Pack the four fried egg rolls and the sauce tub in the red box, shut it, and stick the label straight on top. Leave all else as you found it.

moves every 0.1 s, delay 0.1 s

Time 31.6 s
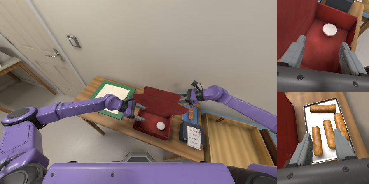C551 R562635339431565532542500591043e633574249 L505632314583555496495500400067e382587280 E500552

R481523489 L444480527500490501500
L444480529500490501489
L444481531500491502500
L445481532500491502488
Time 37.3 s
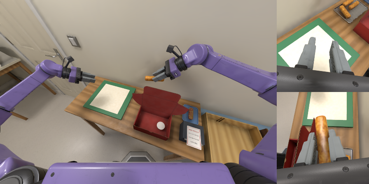C551 R518582342428568511511495599025e617553278 L429604361578557527533499406030e371575264 E500552

R457484460503495497500
R462499453503497497500
R470517449503498496500
R479530450503499497500
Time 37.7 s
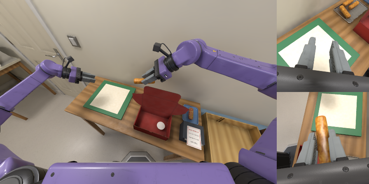C551 R504580327430571511506491599025e614548279 L429604361578557527533499406030e371575264 E500552

R489543455502501497500
R497551463502503499500
R504557474502506500500
R510560483502507502500
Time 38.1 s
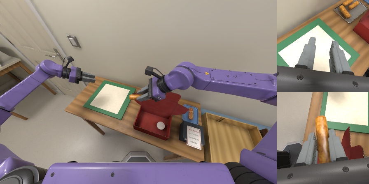C551 R501594315432572514508488599025e616549278 L429604361578557527533499406030e371575264 E500552

R514562491502508503500
R517562497502509503500
R519562501502509504500
R520561504502509504500
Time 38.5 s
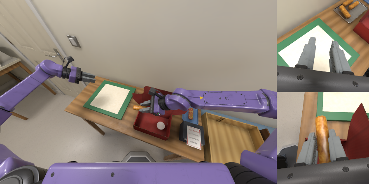C551 R506618312432569524520486597025e621558275 L429604361578557527533499406030e371575264 E500552

R521561507502509504500
R520560509503509504500
R518558509503508503500
R514552506502506502500
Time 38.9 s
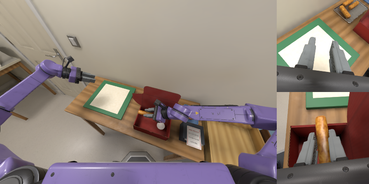C551 R513639314431565532530485594025e624571272 L429604361578557527533499406030e371575264 E500552

R509535504
hold
hold
hold
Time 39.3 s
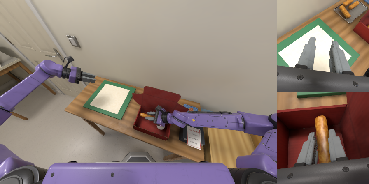C551 R515648315431564535533485593025e624577271 L429604361578557527533499406030e371575264 E500552

hold
R501513500500501500500
R501525500
R501531500
R500526501
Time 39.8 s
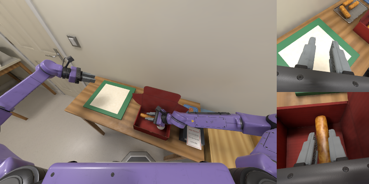C551 R515651316432564535534485593025e624579272 L429604361578557527533499406030e371575264 E500552

R500516500
R500507500501500500510
hold
hold
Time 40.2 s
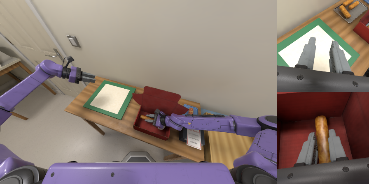C551 R515658316432564536534484593035e623584272 L429604361578557527533499406030e371575264 E500552

hold
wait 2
R496482499
R492463499499500500500
R485446499499499500500e499471507
